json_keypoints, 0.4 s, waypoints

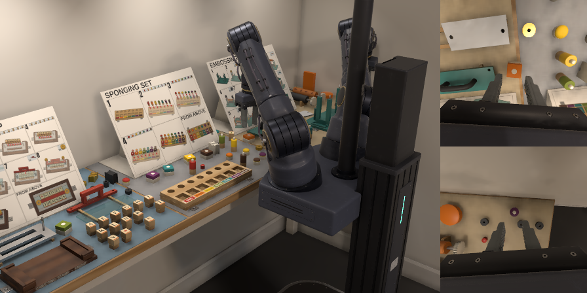R 340 -781 113, 3 -24 -97, -99 -15 0, 30. L 455 -131 76, 0 0 -100, 20 98 0, 40. Base. Camera -778 1435 840, 61 -69 -40, -75 -66 1
{"right": {"points": [336.4, -751.7, 229.2, 365.0, -776.8, 112.7, 315.6, -784.4, 112.9]}, "left": {"points": [454.9, -131.0, 195.5, 460.6, -101.5, 75.6, 448.7, -160.1, 75.5]}, "base": [0.0, 0.0, 0.000]}

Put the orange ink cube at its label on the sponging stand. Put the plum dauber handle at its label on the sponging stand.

{"right": {"points": [337.5, -750.4, 193.1, 364.9, -779.3, 77.2, 315.2, -783.8, 77.3]}, "left": {"points": [454.8, -131.1, 195.3, 460.4, -101.5, 75.4, 448.6, -160.2, 75.3]}, "base": [0.0, 0.1, 0.000]}
